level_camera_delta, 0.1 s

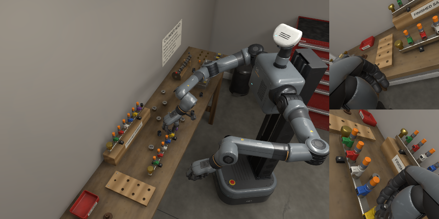R 31 1094 924, -1 100 0, -96 -1 -27, 9, tips 16 33 123, 25 58 125, 6 58 124, -14 43 57. L 154 1033 599, 0 100 0, 100 0 3, 41, tips 17 -18 124, 26 -75 124, 6 -76 125, -13 -40 67. Base. Camera 1194, 0 71 71, 100 0 0

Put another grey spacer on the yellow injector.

R500500500500500500491t501508498i500495498m500497498r500500500 L500500500t500500500i500500500m500500499r500500500 B500500500
